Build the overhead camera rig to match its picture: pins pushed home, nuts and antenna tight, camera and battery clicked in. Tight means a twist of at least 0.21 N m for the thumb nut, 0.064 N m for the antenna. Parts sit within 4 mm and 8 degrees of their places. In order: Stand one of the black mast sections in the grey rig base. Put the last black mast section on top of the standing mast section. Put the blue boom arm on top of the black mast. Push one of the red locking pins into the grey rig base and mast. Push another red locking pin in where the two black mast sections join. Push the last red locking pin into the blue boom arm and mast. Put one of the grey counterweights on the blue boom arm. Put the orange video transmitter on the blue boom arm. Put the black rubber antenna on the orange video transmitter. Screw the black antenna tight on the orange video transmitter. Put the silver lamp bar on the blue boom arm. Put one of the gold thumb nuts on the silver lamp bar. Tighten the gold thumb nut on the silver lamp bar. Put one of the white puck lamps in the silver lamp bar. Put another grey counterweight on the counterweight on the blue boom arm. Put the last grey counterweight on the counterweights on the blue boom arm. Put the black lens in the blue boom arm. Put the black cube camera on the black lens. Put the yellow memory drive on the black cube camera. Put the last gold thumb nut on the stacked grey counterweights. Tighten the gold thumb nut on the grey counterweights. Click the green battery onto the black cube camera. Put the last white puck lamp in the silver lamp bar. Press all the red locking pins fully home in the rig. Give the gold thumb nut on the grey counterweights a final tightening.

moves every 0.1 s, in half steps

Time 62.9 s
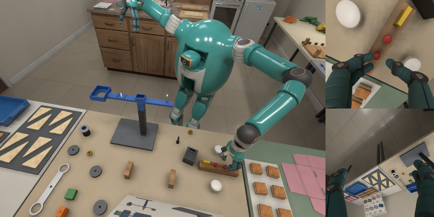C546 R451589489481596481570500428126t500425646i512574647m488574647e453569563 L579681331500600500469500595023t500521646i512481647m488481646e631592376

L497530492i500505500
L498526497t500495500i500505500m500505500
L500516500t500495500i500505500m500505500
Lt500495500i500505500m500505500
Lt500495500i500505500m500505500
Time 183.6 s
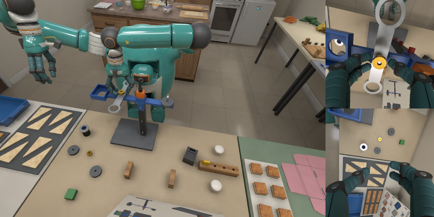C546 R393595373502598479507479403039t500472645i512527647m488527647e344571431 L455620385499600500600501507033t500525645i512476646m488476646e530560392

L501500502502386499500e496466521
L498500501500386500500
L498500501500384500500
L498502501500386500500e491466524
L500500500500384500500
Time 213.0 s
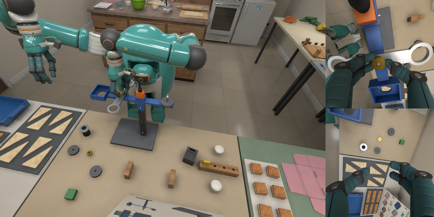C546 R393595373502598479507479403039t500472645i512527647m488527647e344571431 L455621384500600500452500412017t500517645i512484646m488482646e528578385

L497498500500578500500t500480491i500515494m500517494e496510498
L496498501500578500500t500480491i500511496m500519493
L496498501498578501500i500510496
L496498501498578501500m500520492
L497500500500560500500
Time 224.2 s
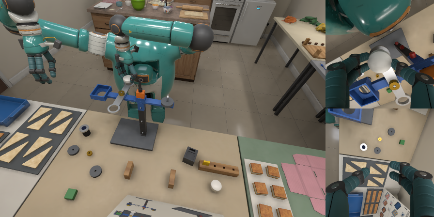C546 R393595373502598479507479403039t500472645i512527647m488527647e344571431 L459617406502600501574499433039t500529645i512473647m488474646e532562391

L500522500
L500516500
L500510500
hold
hold
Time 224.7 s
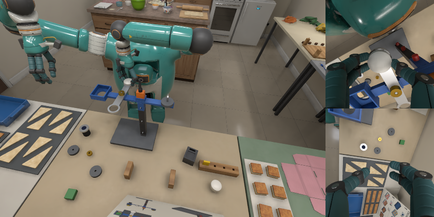C546 R393595373502598479507479403039t500472645i512527647m488527647e344571431 L459621406502600501574499433039t500529645i512473647m488474646e532564390

hold
L500498500t500492498i500507499m500506499
Lt500499500i500501500m500501500
L500496500t500502500i500499500m500499500e501492504
Lt500503500i500497500m500497500
Lt500503500i500496500m500496500
L500500500t500503500
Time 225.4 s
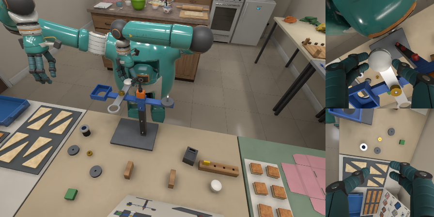C546 R393595373502598479507479403039t500472645i512527647m488527647e344571431 L459621406502600501574499433047t500534645i512469647m488470647e532563391

Lt500501500i500497500m500496500
hold
R498500497t500496500i500504500m500505500 L500494500
R484500475t500487500i500513500m500513500 L500472500
R469508448503498500500 L506450501500498500500
R461542437508496501500 L525440506500490500500
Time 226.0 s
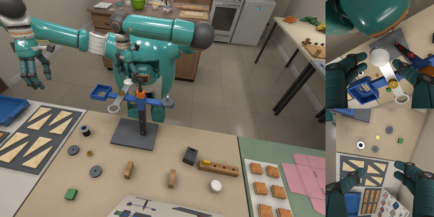C546 R389597366502598481508481402060t500461645i512538647m488537647e345571429 L460613406502600501575500434050t500534645i512467647m488467647e533561392

R459578435510496503500 L551442512497480500500
R473604453508496501500 L581454522494468499500e578462531
R485618474506496501500 L604468530494460499500e604464542
R493626488506496501500 L618472534493454500500e617470553
R496628495507496502500 L621474532493452500500e621480562
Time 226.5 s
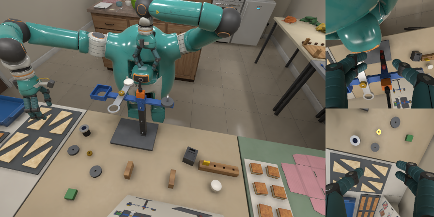C546 R383627357501599489512489401064t500459645i512540647m488539647e344577426 L485603413501600496593497463050t500534645i512467647m488467647e555551402

R499630498507496502500 L625474527494450502500e625492574
R502626499506496501500 L624474520494450502500e623504585
R503628500507496500500 L626478506494448502500e621518595
R503626500507496500500 L625480494494448502500
R500630500507496500500 L625486477494448502500
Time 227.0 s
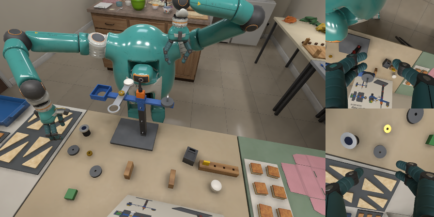C546 R384662357501600497516497401064t500459645i512540647m488539647e344585420 L519596416500599490600501510050t500534645i512467647m488467647e589554426

R499624498506496501500e508538467 L621488462492448503500
R499618498506498501500e511538464 L616492448494448505500
R502602499503498500500e512538469 L611496438494450505500
R500582500 L606500428494452505500
R500556500 L603500424492454503500
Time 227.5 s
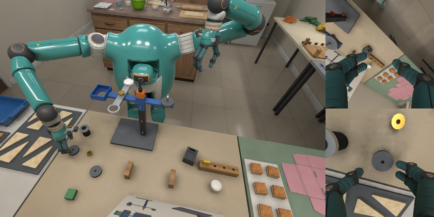C546 R383689356500600500518500402064t500459645i512540647m488539647e346595411 L549595400500599484584508553050t500534645i512467647m488467647e605566447

R501530502 L597502426494456505500
R500508500 L589500431494460505500
L569500449492470503500
L548502464494478502500
L524502479
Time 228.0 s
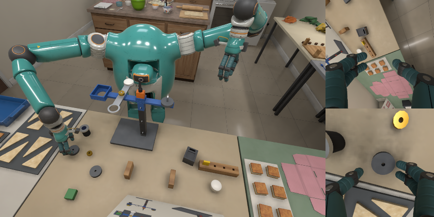C546 R383691357500600500518500402064t500459645i512540647m488539647e347597411 L567595387501598480565515574050t500534645i512467647m488467647e607571452

hold
L500500497
hold
R502502499
R504514492
R507528490t500504500i500496500m500496500
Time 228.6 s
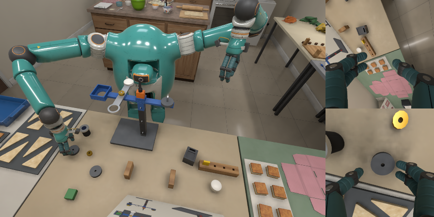C546 R384692356500600500518500402064t500459645i512540647m488539647e347598410 L568595386502598479565515574050t500534645i512467647m488467647e607571452

R507532492t500505500i500495500m500495500
R502528496t500505500i500495500m500495500
R500516500500500500500t500505500i500495500m500495500
R500506500t500505500i500495500m500495500
Rt500505500i500495500m500495500
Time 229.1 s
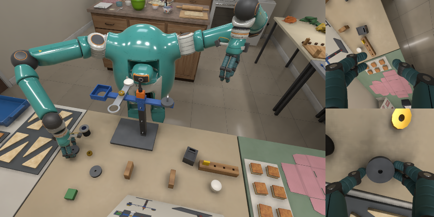C546 R385698355500600500518500402051t500465645i512534647m488533647e348601407 L568595386502598479566515574050t500534645i512467647m488467647e607571452

Rt500499500i500494500m500495500
Rt500499500m500501500
Rt500506499i500496499m500496499
Rt500517497i500491498m500490498
Rt500525493i500484496m500483496
Rt500525492i500481495m500481495
Rt500525492i500480495m500480495
hold
R500498500t500524493
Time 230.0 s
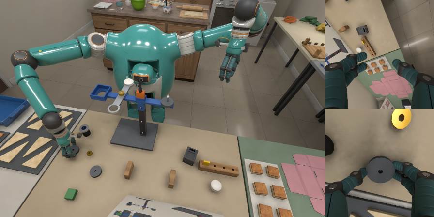C546 R385698355500600500518500402046t500468645i512532647m488531646e348601408 L568595386502598479566514574050t500534645i512467647m488467647e607571452

R500476500
R504448499
R518426494
R531416492
R549406486500498500500e512462489
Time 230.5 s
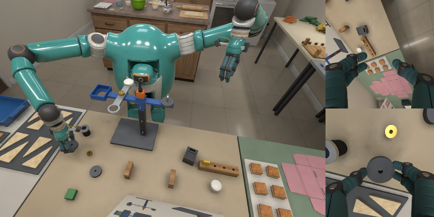C546 R389682354500600500518499402046t500468645i512532647m488531646e348596409 L568595386502598479566514574050t500534645i512467647m488467647e607571452

R564398479500496500500
R573396478
R574394479500498500500
R574394479500498500500
R574394479
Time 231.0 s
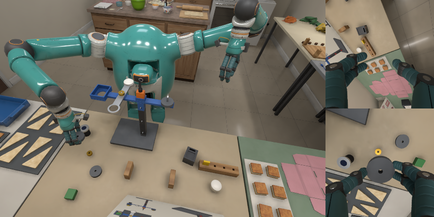C546 R409654348500600499521499402046t500468645i512532647m488531646e355587401 L568595386502598479566514574050t500534645i512467647m488467647e607571452

R576394478502496499500e551460457
R574396479
R574394479500496500500
R574390479
R577394483500498500500
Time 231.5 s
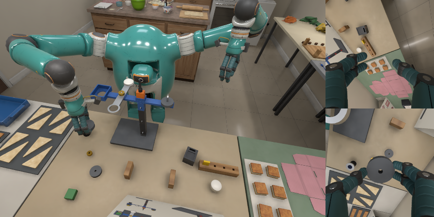C546 R429625343501600500524500403046t500468645i512532647m488531646e370577391 L568595386502598479566514574050t500534645i512467647m488467647e607571451

R581398485500498500500e581456467
R587406493500496500500e585452474
R595414504e587454480
R603428518498498501500e590460483
R610438530498496501500e589464489
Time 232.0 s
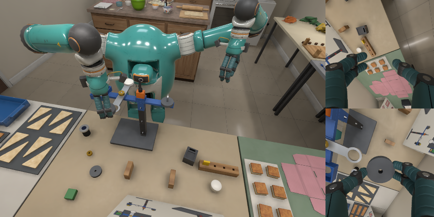C546 R454602344500600500526500404046t500468645i512532647m488531646e393565384 L568595386502598479566514574050t500534645i512467647m488467647e607571452

R611456545e584468495
R613472555500498500500e580474497
R612484564500496500500e578478501
R610496568e578484504
R610496570499498498500e579484509
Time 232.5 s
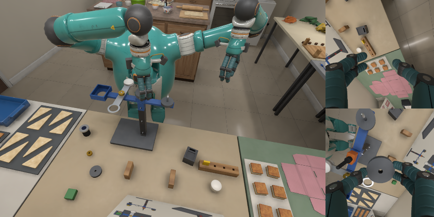C546 R485596360500600500529500404046t500468645i512532647m488531646e415558384 L568595386502598479566514574050t500534645i512467647m488467647e607571451

R609500569499498498500e584488512
R599512563502498499500e578496511
R585522554502498499500e567502513
R552538533
R518542514499498498500
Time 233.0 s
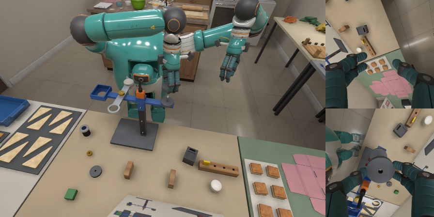C546 R506602374500600500531500405046t500468645i512532647m488531646e434558387 L568595386502598479565515574050t500534645i512467647m488467647e607571452

R500532500
hold
hold
hold
R500510507
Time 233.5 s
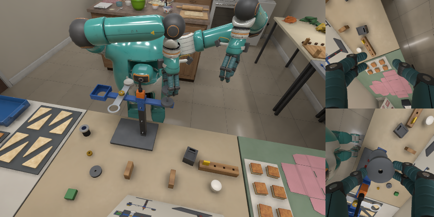C546 R506606374500600500531499405046t500468645i512532647m488531646e433560386 L568595386502598479566515574050t500534645i512467647m488467647e607571452

R498522511497500500500
R499524508
R500520503
R500524500
R500532500
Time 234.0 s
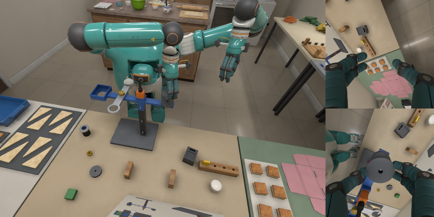C546 R506613375500600498531498405046t500468645i512532647m488531646e432562384 L568595386502598479566514574050t500534645i512467647m488467647e607571452

R500536500
R500534500
R498530501
R498518501e496502498
hold
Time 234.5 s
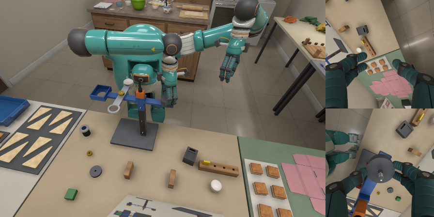C546 R505620375501600498531498405046t500468645i512532647m488531646e431565382 L568595386502598479566514574050t500534645i512467647m488467647e607571452

R500500500
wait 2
R500500500t500512497i500490498m500490498
R500498500t500499500i500499500m500499500
Rt500499500i500501500m500501500
R500496500t500498500i500503500m500503500
Rt500497500i500504500m500504500
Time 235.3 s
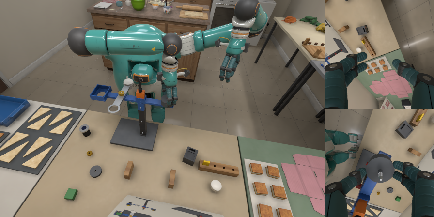C546 R506620375500600498531498405051t500466645i512534647m488533647e431565382 L568595386502598479566514574050t500534645i512467647m488467647e607571452

hold
hold
Rm500502500
Rt500499500i500501500
hold
R500496500t500496500i500504500m500504500
